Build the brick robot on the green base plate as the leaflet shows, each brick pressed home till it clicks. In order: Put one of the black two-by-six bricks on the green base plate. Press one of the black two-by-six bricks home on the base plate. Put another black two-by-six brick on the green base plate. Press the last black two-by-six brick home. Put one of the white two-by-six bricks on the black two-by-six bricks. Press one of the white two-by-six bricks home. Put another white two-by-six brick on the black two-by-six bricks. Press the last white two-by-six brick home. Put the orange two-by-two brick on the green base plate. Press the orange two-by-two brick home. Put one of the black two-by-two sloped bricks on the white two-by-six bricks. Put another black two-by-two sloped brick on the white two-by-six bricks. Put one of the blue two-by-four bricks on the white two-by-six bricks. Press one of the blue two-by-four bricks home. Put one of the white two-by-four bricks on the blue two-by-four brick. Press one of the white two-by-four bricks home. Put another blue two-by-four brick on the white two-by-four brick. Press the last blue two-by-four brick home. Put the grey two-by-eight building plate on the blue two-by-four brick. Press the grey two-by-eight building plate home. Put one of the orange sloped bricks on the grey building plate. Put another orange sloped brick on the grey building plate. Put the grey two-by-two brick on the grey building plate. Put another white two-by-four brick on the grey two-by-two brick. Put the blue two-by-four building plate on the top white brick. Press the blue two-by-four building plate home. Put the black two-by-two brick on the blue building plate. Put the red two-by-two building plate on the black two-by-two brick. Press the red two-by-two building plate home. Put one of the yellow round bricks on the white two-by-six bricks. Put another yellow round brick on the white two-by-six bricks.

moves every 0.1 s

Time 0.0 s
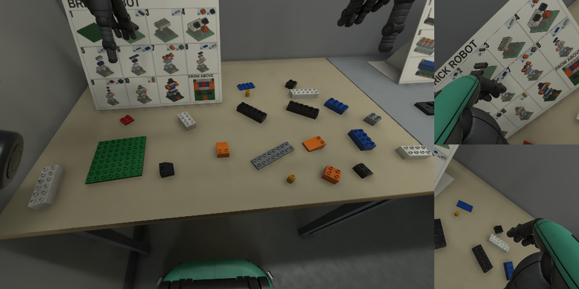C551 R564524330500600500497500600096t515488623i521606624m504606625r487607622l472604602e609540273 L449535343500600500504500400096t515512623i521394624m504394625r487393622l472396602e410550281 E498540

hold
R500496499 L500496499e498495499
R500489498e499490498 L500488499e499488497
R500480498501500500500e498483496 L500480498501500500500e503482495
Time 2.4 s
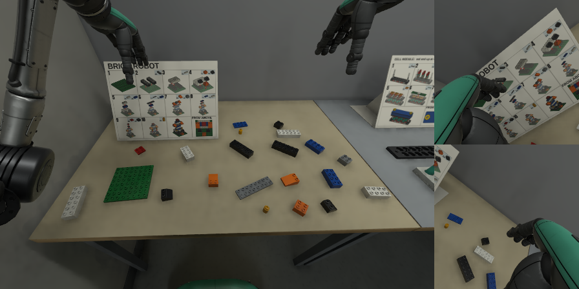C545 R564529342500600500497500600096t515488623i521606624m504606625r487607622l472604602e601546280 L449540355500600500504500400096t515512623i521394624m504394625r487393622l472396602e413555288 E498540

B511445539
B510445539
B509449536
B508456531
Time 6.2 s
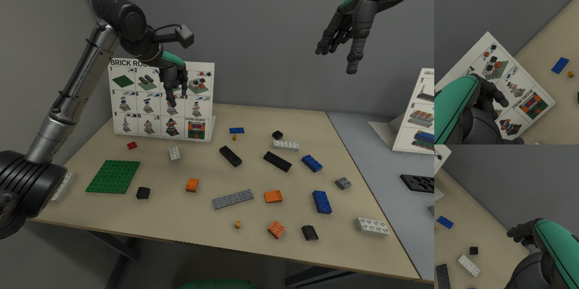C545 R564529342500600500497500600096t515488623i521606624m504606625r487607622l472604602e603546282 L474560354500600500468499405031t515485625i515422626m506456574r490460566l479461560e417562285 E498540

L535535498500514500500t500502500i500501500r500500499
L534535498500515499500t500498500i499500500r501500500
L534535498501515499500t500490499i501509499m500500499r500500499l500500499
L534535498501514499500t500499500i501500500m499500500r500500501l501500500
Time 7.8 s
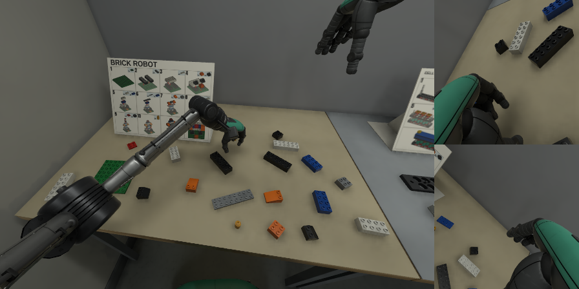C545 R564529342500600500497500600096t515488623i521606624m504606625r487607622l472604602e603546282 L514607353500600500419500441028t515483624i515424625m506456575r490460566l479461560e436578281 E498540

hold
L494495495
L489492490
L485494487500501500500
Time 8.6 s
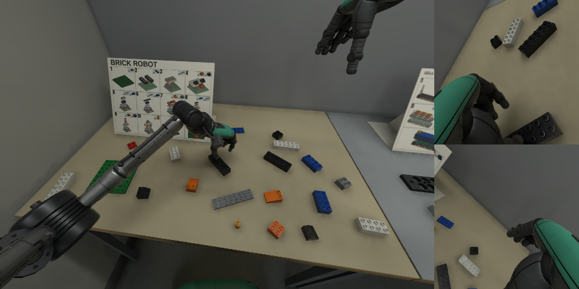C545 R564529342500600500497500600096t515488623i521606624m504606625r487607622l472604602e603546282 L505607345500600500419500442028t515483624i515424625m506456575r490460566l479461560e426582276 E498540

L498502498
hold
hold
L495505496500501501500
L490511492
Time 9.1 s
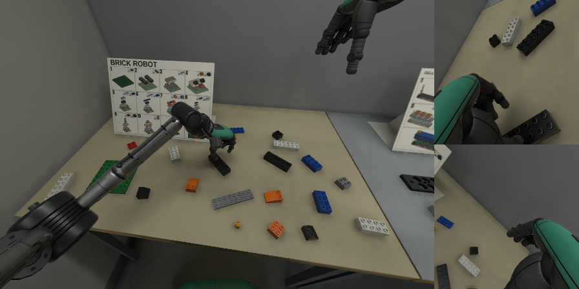C545 R564529342500600500497500600096t515488623i521606624m504606625r487607622l472604602e603546282 L504608344500600500418500442028t515483624i515424625m506456575r490460566l479461560e425582275 E498540

L491514492
L494513495500501500500
L498512497
L499510499
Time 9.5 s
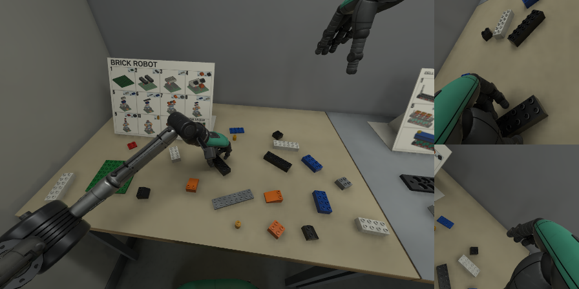C545 R564529342500600500497500600096t515488623i521606624m504606625r487607622l472604602e603546282 L501614342500600500417500444028t515483624i515424625m506456575r490460566l479461560e422584272 E498540

L500506500
hold
hold
hold
Lt500494500i500505500
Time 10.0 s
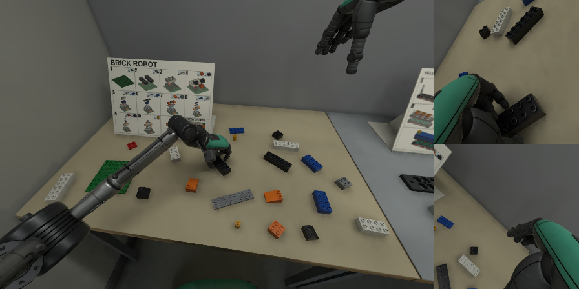C545 R564529342500600500497500600096t515488623i521606624m504606625r487607622l472604602e603546282 L501616342499600500417499443028t515483624i515424625m506456575r490460566l479461560e422585271 E498540

Lt500488500i500511500
Lt500488500i500512500
Lt500495500i500506500
Lt500495498i501506498m500500499r500500499l500500499
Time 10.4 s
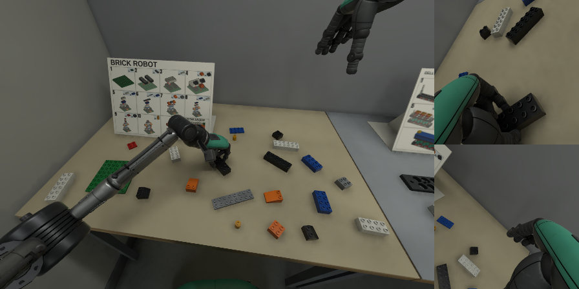C545 R564529342500600500497500600096t515488623i521606624m504606625r487607622l472604602e603546282 L501616342499600500417499444016t515475625i515431626m506456575r490460566l479461560e422585271 E498540

Lt501485495i502515495m500500497r500500497l501500497
Lt502477492i503522492
Li503521493m500500497r500500497l501500497
Lt502477493i504522493m500500497r500500497l501500497
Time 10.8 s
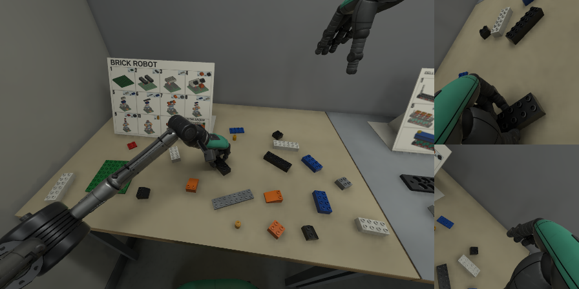C545 R564529342500600500497500600096t515488623i521606624m504606625r487607622l472604602e603546282 L501616342499600500417499443014t515473624i515433625m506456571r490460563l479461557e422585271 E498540

Lm500500497r500500497
L498493500m500500497r500500497l500500498
L496482500500499500500m500500497r500500497l500500498
L487476500500495500500
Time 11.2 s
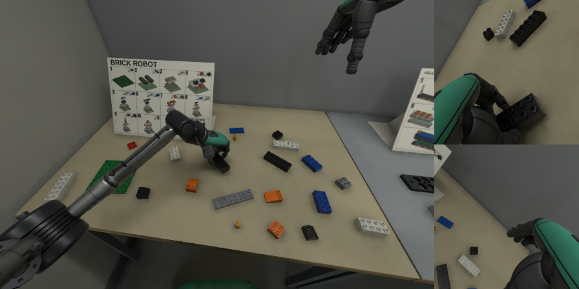C545 R564529342500600500497500600096t515488623i521606624m504606625r487607622l472604602e603546282 L500611341500600500418500442014t515473624i516433625m506456567r490460559l479461554e421584272 E498540

L473478499500491500500m500500497r500499497l500499498
L461483499500488500500e472494489
L454489500500486500500t503477493m500500497
L451493500500486500500m500499498r499499499l500499499
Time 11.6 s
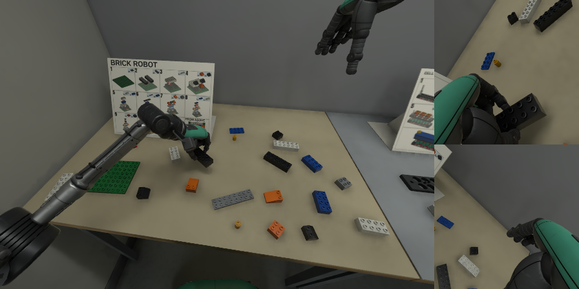C545 R564529342500600500497500600096t515488623i521606624m504606625r487607622l472604602e603546282 L482604341500600501431500428014t515473624i516433625m506456564r490459557l479460552e411582267 E498540

L450496500499486500500
L450497500499486500500
L449498499499486501500r500498499l500499499
L449499499500486501500
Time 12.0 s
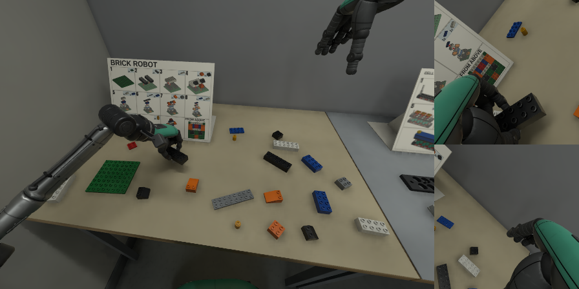C545 R564529342500600500497500600096t515488623i521606624m504606625r487607622l472604602e603546282 L459603341500600500448500414014t515473624i516433625m506455563r490458556l478458551e398579258 E498540

L449500500500486500500
L450500500499486500500
L450500500499486501500
L449501500500486501500
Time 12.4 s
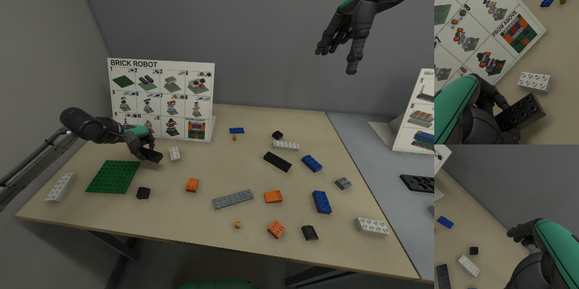C545 R564529342500600500497500600096t515488623i521606624m504606625r487607622l472604602e603546282 L437603341500600500468500405014t515473624i516433625m506455563r490457556l478458551e389575248 E498540

L450502500500486500500
L452504499500487500500
L456505499500488501500
L462508500500489501500
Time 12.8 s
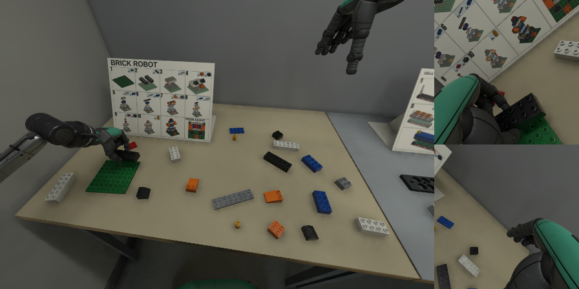C545 R564529342500600500497500600096t515488623i521606624m504606625r487607622l472604602e603546282 L417605341500600500487500401014t515473624i516433625m506455563r490457556l478458551e383569239 E498540

L469512500500490500500
L480511500500494500500
L492505500500497501500
hold
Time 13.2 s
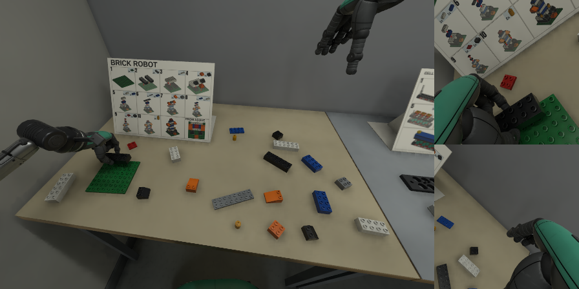C545 R564529342500600500497500600096t515488623i521606624m504606625r487607622l472604602e603546282 L410609341500600500495500400014t515473624i516433625m506455563r490457556l478458551e381568236 E498540

hold
hold
hold
hold
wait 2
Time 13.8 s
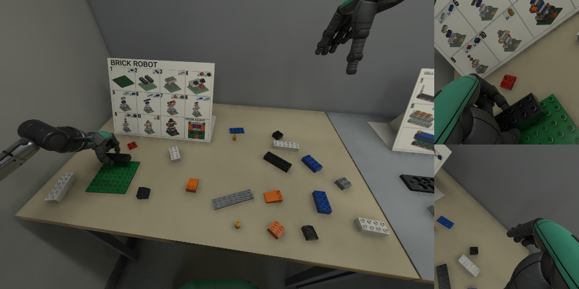C545 R564529342500600500497500600096t515488623i521606624m504606625r487607622l472604602e603546282 L410609341499600500495500400014t515473624i516433625m506455563r490457556l478458551e381568236 E498540

L498501495
L495501490500499499500
L494501489
L495501492t504477493
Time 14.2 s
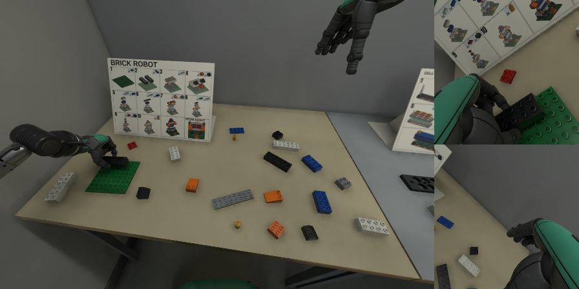C545 R564529342500600500497500600096t515488623i521606624m504606625r487607622l472604602e603546282 L408609337500600500496500400014t515473624i516433625m506455563r490457556l478458551e379566233 E498540

L497503495
L499506498
L500507500
L500507500
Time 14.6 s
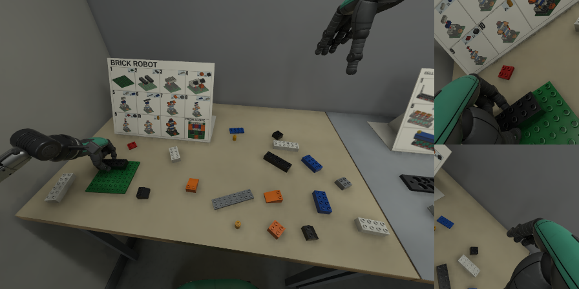C545 R564529342500600500497500600096t515488623i521606624m504606625r487607622l472604602e603546282 L407612336500600500496500400014t517473624i516433625m506455563r490457556l478458551e379565231 E498540

L500505500
L500503500
hold
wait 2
L500498500
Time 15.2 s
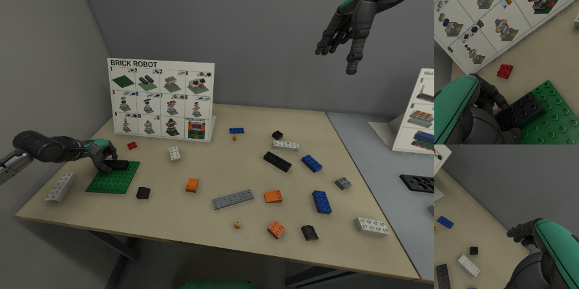C545 R564529342500600500497500600096t515488623i521606624m504606625r487607622l472604602e603546282 L407613336500600500496500400014t517473624i516433625m506455563r490457556l478458551e379566231 E498540

L499498500500502500500
L499499500500504500500
L499501500
L499502500t501478493i503523492
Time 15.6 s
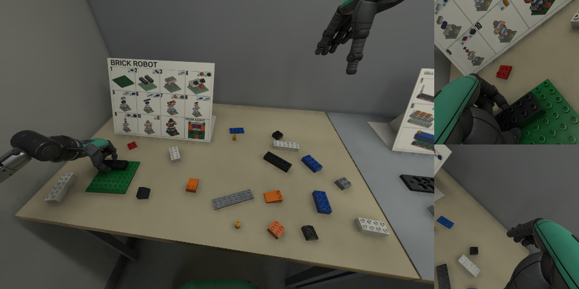C545 R564529342500600500497500600096t515488623i521606624m504606625r487607622l472604602e603546282 L407613336500600500492500400014t517473624i516432625m506455563r490457556l478458551e379565231 E498540

L500502500
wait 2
Lt500489497i501512497
Lt501500500i500501500
L500500500t500501500i500499500
Lt500501500i500498500
Lt500502500i500498500
